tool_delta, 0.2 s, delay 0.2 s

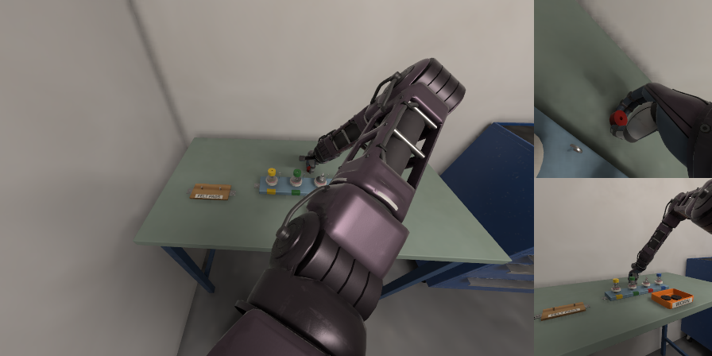R 179 508 542, 0 100 0, 0 0 100, 21, tips 13 22 104, 20 56 105, 5 56 105, -8 33 53, -18 33 48. Base. Head -61 46. Camera 1371, 0 72 69, 100 0 0

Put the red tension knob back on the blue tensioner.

R499491455500500495484t501511497i499494499m500492497r500500497l501500498 B500500500
